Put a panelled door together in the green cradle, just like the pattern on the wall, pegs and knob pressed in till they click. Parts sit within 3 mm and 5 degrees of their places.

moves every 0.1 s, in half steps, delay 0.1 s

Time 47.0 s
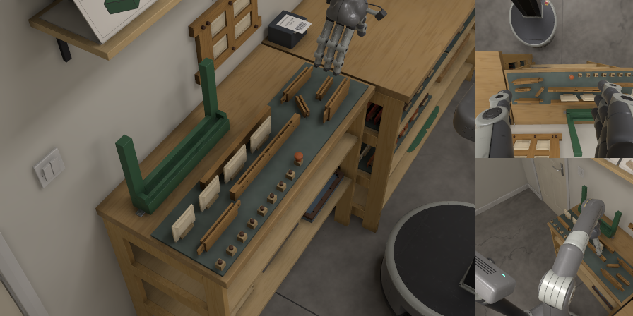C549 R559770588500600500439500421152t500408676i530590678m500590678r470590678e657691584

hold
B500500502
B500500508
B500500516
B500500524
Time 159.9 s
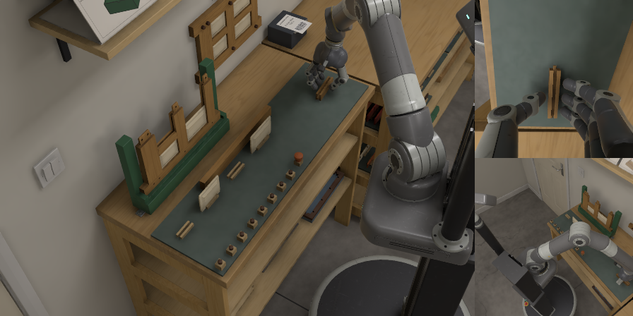C549 R557865657491599505413490549029t500473676i530525678m500525679r470525678e574733579

R500508500
hold
R500502500
R500500500t500505500i500495500m500494500r500495500
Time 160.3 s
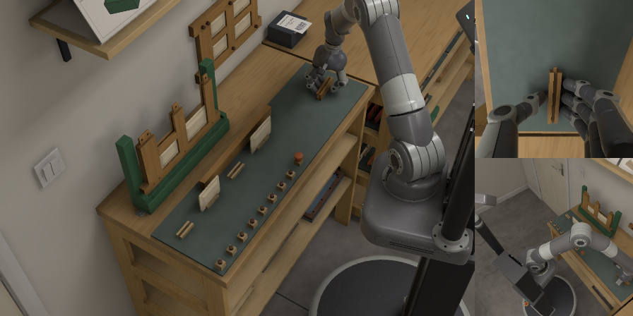C549 R557867657491599505413490549029t500473676i530525678m500525679r470525678e574734579

Rt500506500i500494500r500494500
Rm500493500r500494500
Rt500506500i500494500m500493500r500494500
Rt500506500i500494500m500493500r500494500
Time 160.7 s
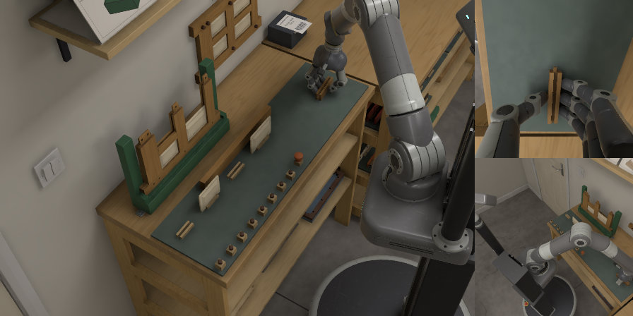C549 R557867657491599505413490549018t500477676i530520678m500519679r470519679e574734579

Rt500501500i500498500m500499499r500499500
Rt500509496i500496498m500494497r500495498
Rt500518492i500492496m500490495r500491496
Rt500525489i500488495m500486495r500488495
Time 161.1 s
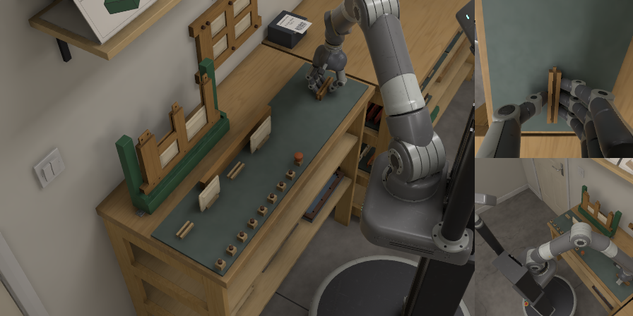C549 R557867657491599505413490549015t500479676i530518678m500517678r470517678e574734579

R498492498t500523489
R496482498t500523489m500486495r500488495
R491464493
R483448487500502500500t500523490
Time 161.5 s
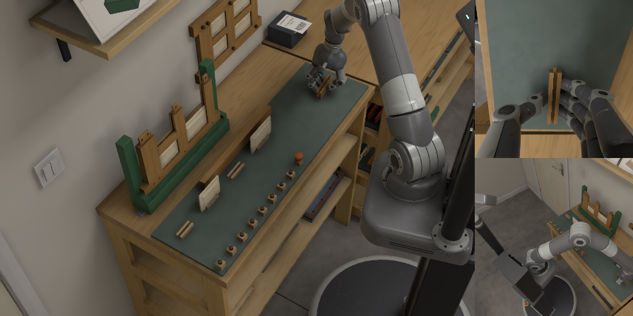C549 R556863656491599505413490549014t500480676i530517678m500517678r470517678e574732577

R470432476
R458426467
R445426458498502500500
R438430453
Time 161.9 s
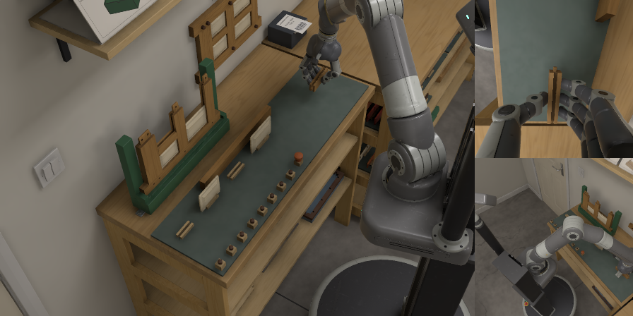C549 R547847649491599505414489550014t500480676i530517678m500517678r470517678e573723566

R432436448
R428442446500502498500
R424446444
R422448442498502500500
